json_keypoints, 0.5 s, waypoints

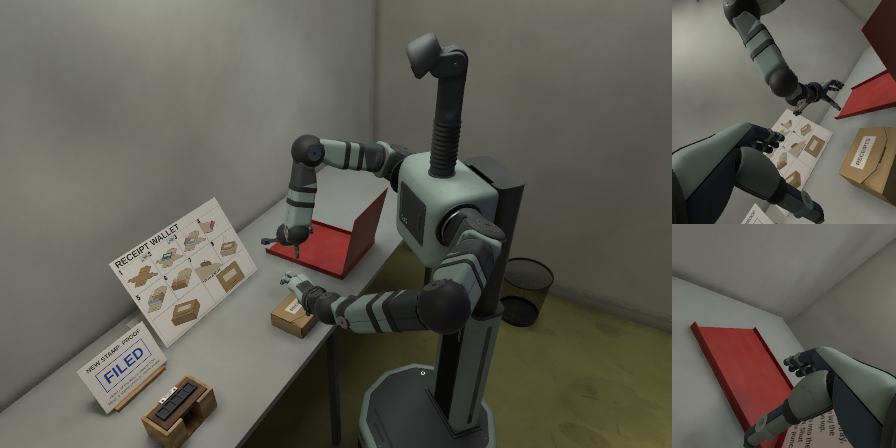R 368 -310 151, -15 -26 -95, -49 -82 30, 81, tips 13 -11 103, 18 89 104, 3 90 106, -10 90 102. L 457 39 247, 14 -50 -86, -23 82 -52, 81, tips 13 10 103, 18 -89 104, 3 -89 105, -10 -90 103. Base. Camera 619 921 1061, -24 -80 -56, -95 31 -3
{"right": {"points": [386.1, -278.8, 264.9, 392.8, -269.1, 135.4, 343.1, -351.1, 165.7], "thumb": [13.0, -11.2, 102.8], "index": [17.6, 88.8, 104.3], "middle": [3.3, 89.8, 105.6], "ring": [-10.5, 90.4, 102.0]}, "left": {"points": [440.3, 99.1, 349.2, 445.2, 80.5, 220.5, 468.6, -2.3, 272.6], "thumb": [12.7, 10.5, 103.2], "index": [18.2, -88.5, 104.5], "middle": [3.1, -89.5, 105.0], "ring": [-10.3, -90.1, 102.6]}, "base": [0.0, 0.0, 0.000]}

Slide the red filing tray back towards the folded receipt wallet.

{"right": {"points": [386.1, -280.0, 263.6, 392.9, -270.4, 134.0, 343.1, -352.3, 164.3], "thumb": [12.9, -11.2, 103.6], "index": [17.6, 88.5, 104.6], "middle": [3.4, 89.8, 105.6], "ring": [-10.4, 90.1, 101.8]}, "left": {"points": [440.4, 99.0, 349.2, 445.3, 80.5, 220.5, 468.7, -2.3, 272.7], "thumb": [12.3, 10.7, 102.9], "index": [18.1, -88.7, 104.5], "middle": [3.2, -89.4, 105.8], "ring": [-10.2, -89.4, 102.6]}, "base": [0.1, 0.0, 0.000]}
